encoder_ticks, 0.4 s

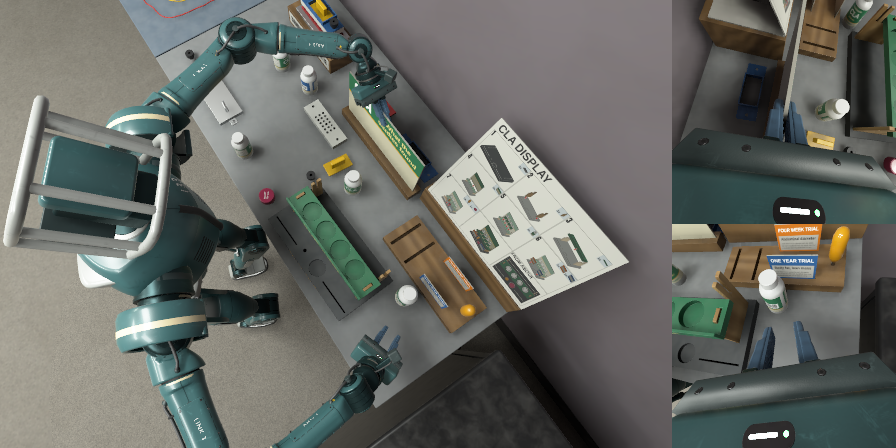R joints 73 80 -89 104 -75 31 -30, 510 -330 958, 56 47 -69, 65 -76 1, 28. L joints 94 43 -104 58 -43 60 -68, 636 245 1023, 26 -62 -74, -93 -36 -3, 5. Torso joints 426. Base. Camera 381 -306 2005, 5 27 -96, 98 -21 -1
2874,2954,1037,3226,1190,2405,1711,28,3119,2540,868,2711,1555,2733,1270,5,426,0,0,2048

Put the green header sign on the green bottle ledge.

2874,2954,1038,3226,1191,2404,1710,28,3144,2543,870,2719,1549,2749,1291,0,426,0,0,2048
